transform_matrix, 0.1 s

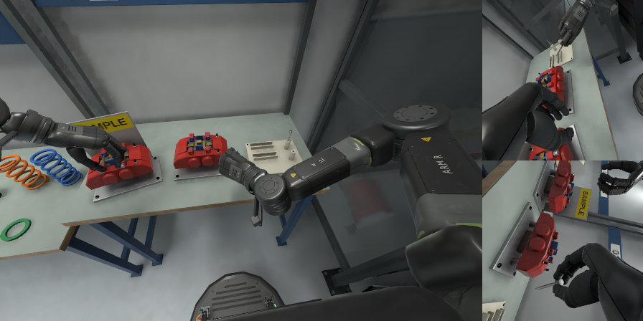R 452 -44 178, 87 -20 -45, 28 95 12, 4, tips 16 36 124, 24 55 125, 6 55 125, -10 42 59, -22 41 54. L 425 300 239, 1 0 -100, -34 94 -1, 20, tips 15 -29 125, 21 -64 126, 4 -64 125, -12 -65 122, -28 -67 109. Base. Head -8 48. Camera 77 -10 604, 65 -10 -75, -14 -99 0
right matrix: -0.408 0.280 0.869 0.452 0.227 0.953 -0.200 -0.044 -0.884 0.115 -0.453 0.178; gripper: 0.004; thumb: 0.016 0.036 0.124; index: 0.024 0.055 0.125; middle: 0.006 0.055 0.125; ring: -0.010 0.042 0.059; little: -0.022 0.041 0.054
left matrix: -0.939 -0.343 0.005 0.425 -0.343 0.939 -0.004 0.300 -0.004 -0.005 -1.000 0.239; gripper: 0.020; thumb: 0.015 -0.029 0.125; index: 0.021 -0.064 0.126; middle: 0.004 -0.064 0.125; ring: -0.012 -0.065 0.122; little: -0.028 -0.067 0.109
base: 0.000 0.000 0.000
head: -0.141 0.836

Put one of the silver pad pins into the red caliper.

right matrix: -0.296 0.190 0.936 0.444 0.127 0.979 -0.159 0.002 -0.947 0.072 -0.314 0.165; gripper: 0.000; thumb: 0.016 0.041 0.123; index: 0.023 0.053 0.125; middle: 0.006 0.051 0.124; ring: -0.010 0.041 0.059; little: -0.021 0.041 0.053
left matrix: -0.939 -0.343 0.005 0.425 -0.343 0.939 -0.005 0.300 -0.003 -0.006 -1.000 0.239
